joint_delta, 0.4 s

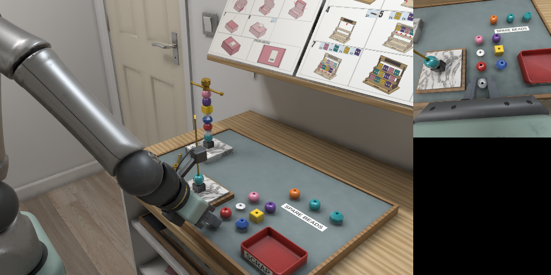R joints 43 9 -13 128 66 37 -107, 396 -303 40, 64 -1 -77, -1 -100 0, 22. Torso joints 375. Camera 30 -779 525, 54 71 -44, 78 -62 -4

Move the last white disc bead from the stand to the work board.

R543502546502500492497478 T501
